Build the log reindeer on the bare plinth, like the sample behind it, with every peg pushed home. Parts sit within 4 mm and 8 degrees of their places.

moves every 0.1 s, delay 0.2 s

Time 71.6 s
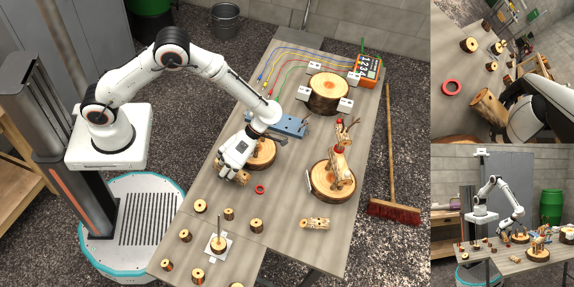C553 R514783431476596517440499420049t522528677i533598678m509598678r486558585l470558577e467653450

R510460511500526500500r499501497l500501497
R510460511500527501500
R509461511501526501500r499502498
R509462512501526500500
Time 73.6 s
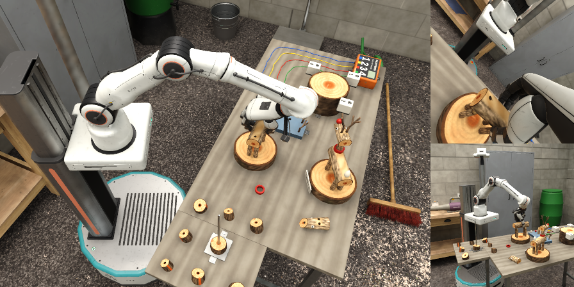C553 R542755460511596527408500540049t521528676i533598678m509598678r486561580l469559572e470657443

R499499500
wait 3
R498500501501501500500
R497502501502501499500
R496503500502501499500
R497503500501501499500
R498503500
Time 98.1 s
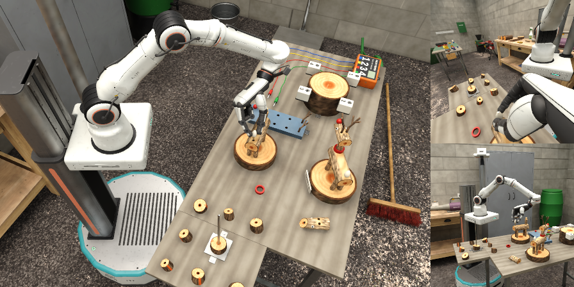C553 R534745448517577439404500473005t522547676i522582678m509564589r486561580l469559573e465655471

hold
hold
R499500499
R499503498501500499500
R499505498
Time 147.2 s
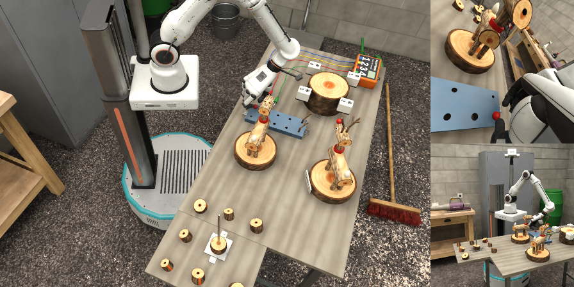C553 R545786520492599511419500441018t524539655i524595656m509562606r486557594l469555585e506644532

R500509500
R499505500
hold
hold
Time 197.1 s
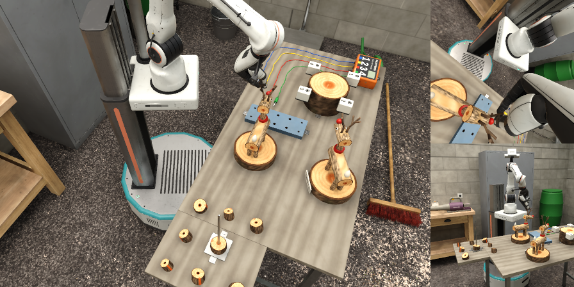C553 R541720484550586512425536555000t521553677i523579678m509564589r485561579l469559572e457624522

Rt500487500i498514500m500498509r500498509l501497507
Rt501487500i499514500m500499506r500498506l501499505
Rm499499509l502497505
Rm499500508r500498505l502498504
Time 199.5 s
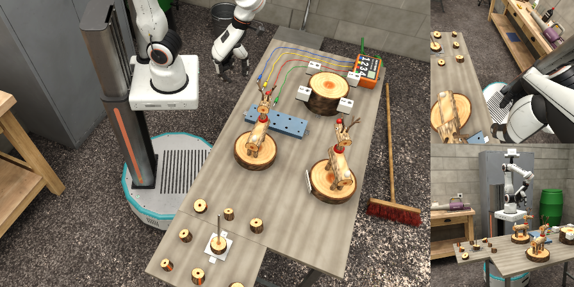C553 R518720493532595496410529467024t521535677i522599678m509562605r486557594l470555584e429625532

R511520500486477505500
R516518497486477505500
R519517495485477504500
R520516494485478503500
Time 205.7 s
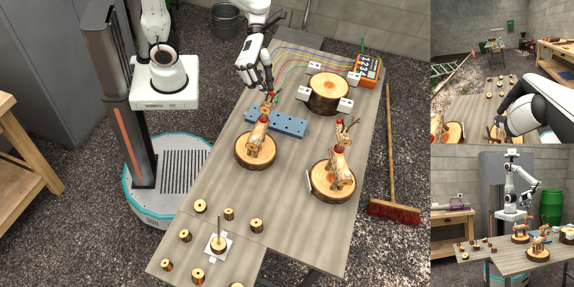C553 R547714473546577455431500428000t521554676i523579678m509562606r486557594l470556585e445623528

R504503499
R504502500
R503502500
R503502500
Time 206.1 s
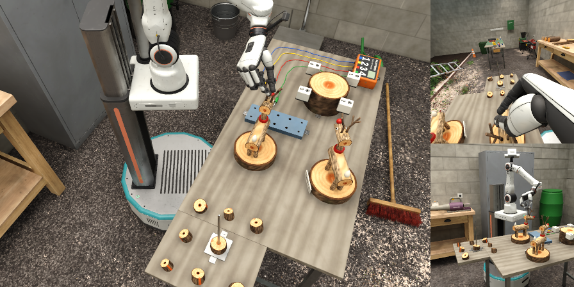C553 R549716472546577455431500428000t521554676i523579678m509562606r486557594l470556585e448623528

R503501500
R503500501
R502500501
R501500500
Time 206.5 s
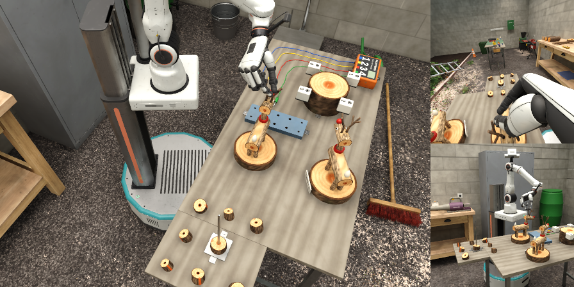C553 R550717473546577455431500428000t521554676i523579678m509562606r486557594l470556585e450623528

hold
R500499500
hold
hold
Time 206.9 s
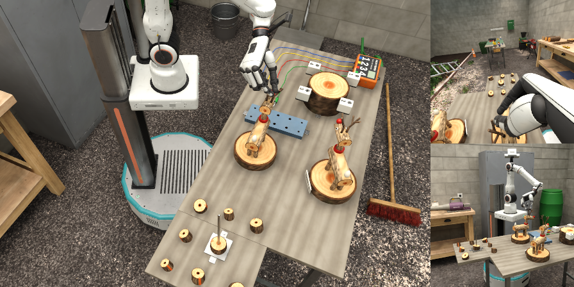C553 R551717473546577455431500428000t521554676i523579678m509562606r486557594l470556585e450623528

R490496499t500494500i499506500
R482491500t500491500i499509500
R487484502
R499481504500499501500
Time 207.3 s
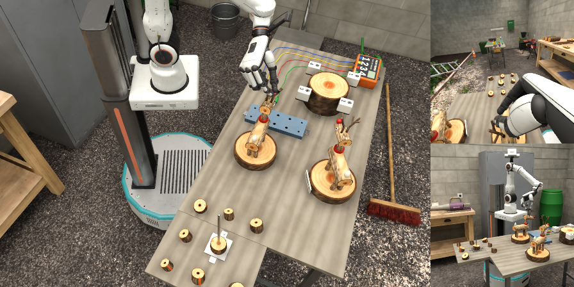C553 R548716473546577455431500428000t521551676i523582678m509562606r486557594l470556585e445623528

R510483504501496507500
R515487503502491513500
R514492502503487518500
R510495500504485521500
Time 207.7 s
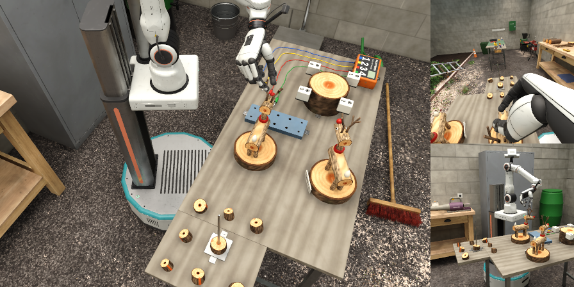C553 R548709474545579457433498426008t521545676i522587678m509562606r486557594l470556585e443623528

R509497499504484522500
R509498500504484521500
R509498501504484522500
R509498500504484522500
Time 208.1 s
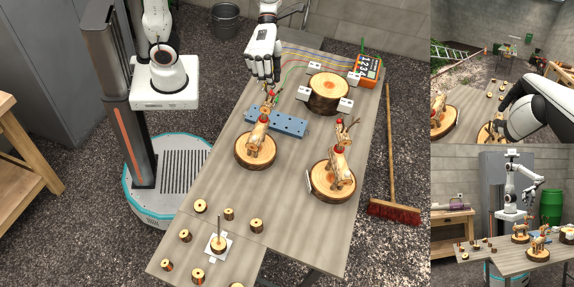C553 R552707476523593472456484411008t521545676i522587678m509562606r486557594l470556585e450623528

R509499500504484522500
R509499501504484521500
R509499501504484521500
R509500501504484521500
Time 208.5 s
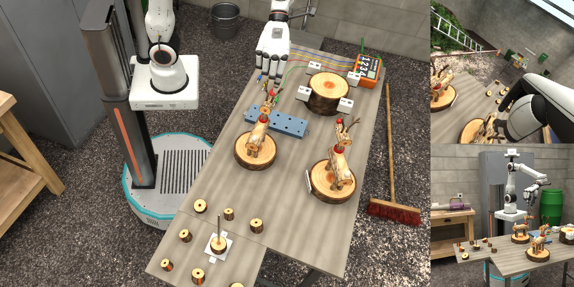C553 R555707476496598481485480403008t521545676i522587678m509562606r486557594l470556585e459624527

R509500501504484522500
R508500502505484522500
R508501502505484521500
R508501502504484521500
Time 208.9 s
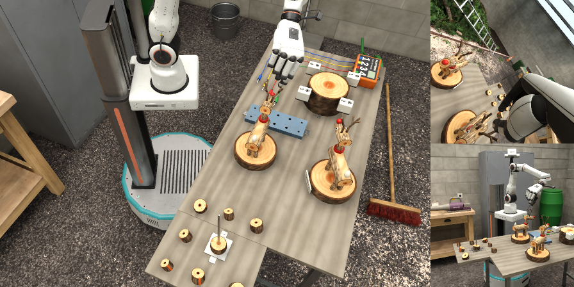C553 R558707477467593483515487402008t521545676i522587678m509562606r486557594l470556585e470626527

R508501503504483522500
R508502503505483522500
R507502503505484521500
R507502504504485521500
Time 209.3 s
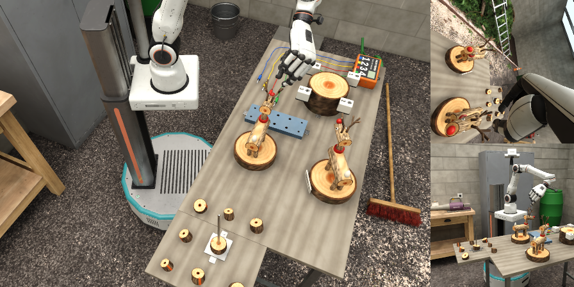C553 R560707478443579478540503408008t521545676i522587678m509562606r486557594l470556585e481629526

R509504505503486519500
R512508506503488516500
R512513504502493509500
R510518503
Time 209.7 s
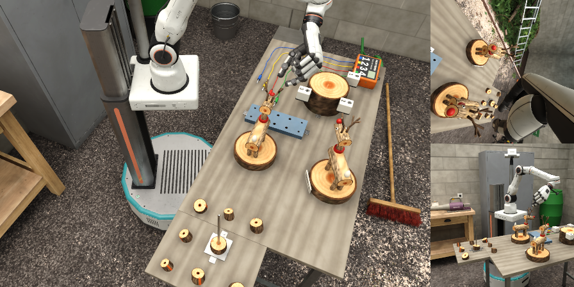C553 R563707479428563469554521418008t521545676i522587678m509562606r486557594l470556585e488633527

R502518500
R494515498
R493508497
hold
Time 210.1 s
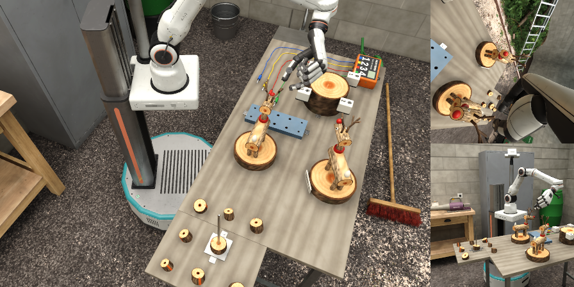C553 R567715480425557466557527422008t521545676i522587678m509562606r486557594l470556585e495636527

hold
hold
R495502498499501500500
R491505496497502499500
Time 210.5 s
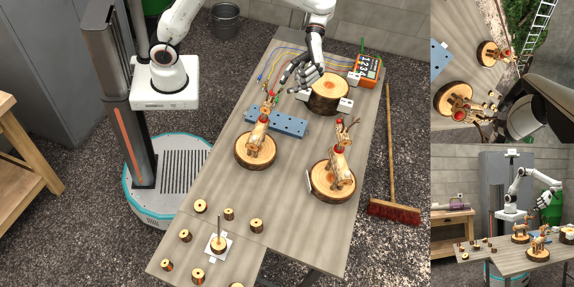C553 R566716479426557466557527422008t521545676i522587678m509562606r486557594l470556585e494636527

R489507496497502499500
R491506496
R492505496
R492504496
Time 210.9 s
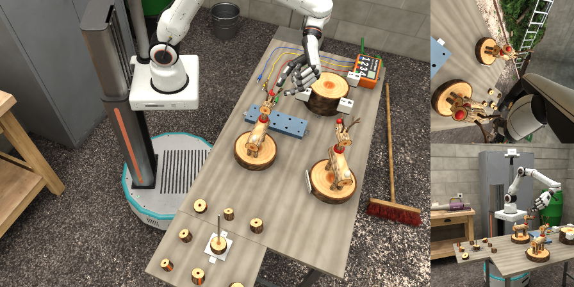C553 R562719478425557466555524420008t521545676i522587678m509562606r486557594l470556585e493635527

hold
hold
R499499500
hold
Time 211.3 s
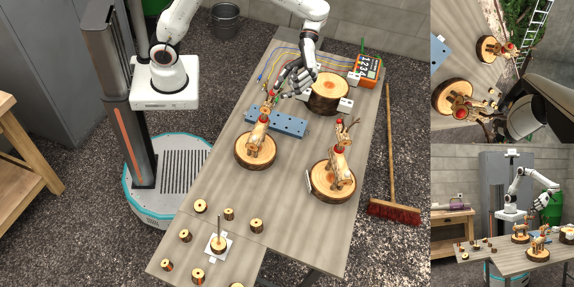C553 R561720477425557466555524420008t521545676i522587678m509562606r486557594l470556585e492635526

hold
hold
hold
R498499499
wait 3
Rt500505500i500495500
hold
Ri500495500
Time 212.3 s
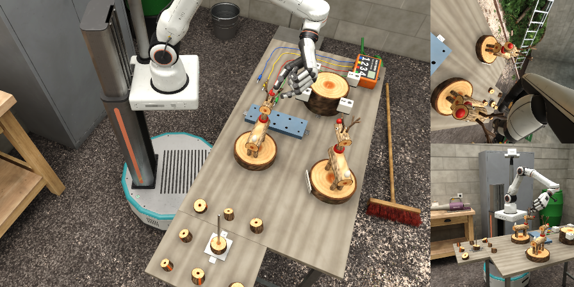C553 R560720477425557466555524420007t521546676i522586678m509562606r486557594l470556585e492635526

Rt500504500i501495500
Ri501495500
Rt500504500i501494500
Rt500504500i500495500
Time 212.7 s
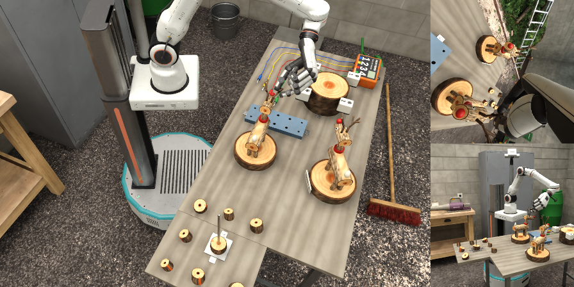C553 R560720477425557466555524420000t521551676i523580678m509562606r486557594l470556585e492635526

Rt500500499i500498500
Rt501504499i501495498m500500498r500500498l500500499
R498499500t501508497i501492496m500499495r500500496l501500496
Ri501492497r500500496l501501496
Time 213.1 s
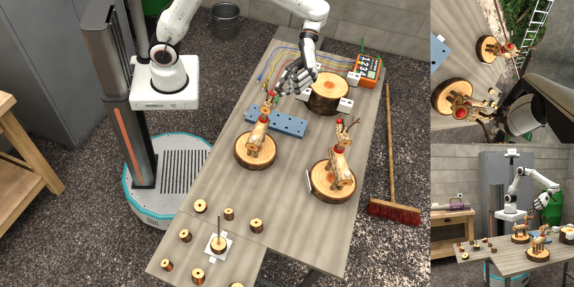C553 R560720477425557466555524420000t521552676i523576679m509562605r486557594l470556584e492635526

Rt501509497m500500495r500500496l501501496
Rm500500495r500500496l501501496
Ri502491497m500500496r500500496
Rm500500496r500501496l500501497
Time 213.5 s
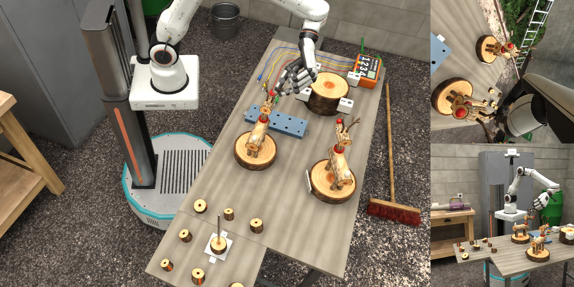C553 R560720477425557466555524420000t522554676i523576678m509562598r486557588l470557579e492635526

Rt500507498m500500496r500501496l500501497
R498499501500499500500m500500496r500501496l500501497
R498499501500497500500m500500496r499501496l500501497
R498499501500497499500
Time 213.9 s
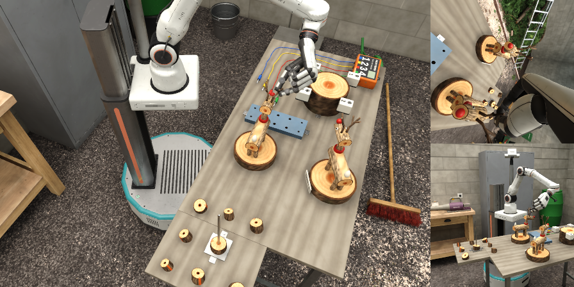C553 R560720477425557465556524420000t521554676i524576678m509562593r486558583l470558575e491634526

R498499501500497499500t501508498m500502498r499502498l500501498
R498499502500497500500
R497499502501497500500
R497499501501497499500m500501499r500502499
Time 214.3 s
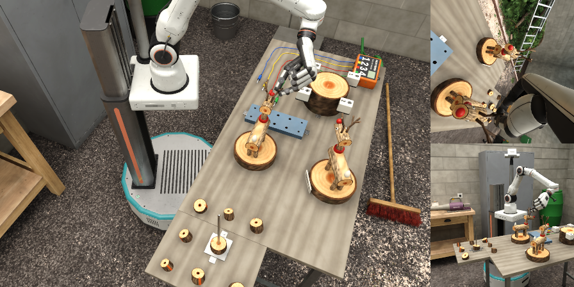C553 R560720477427557461559524423000t522554676i524576678m509563590r486559580l469559572e489633527

R497499501500497499500
R498499501500497499500
R498499501500497499500
R497499501500497500500
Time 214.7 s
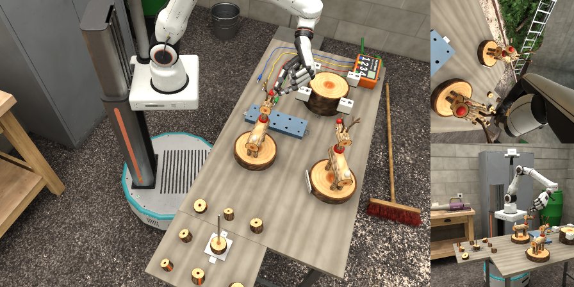C553 R560720478430558458563524426000t522554676i524576678m509564589r486561579l469559572e486632527

R497499501500497500500
R498499501501497499500
R498499501501497499500
R497499501500497500500
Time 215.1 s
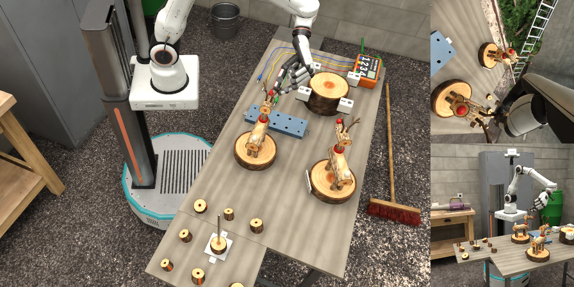C553 R559720478432558455567524429000t522554676i524576678m509564589r486561579l469559572e484631528

R498499500500497500500
hold
hold
hold
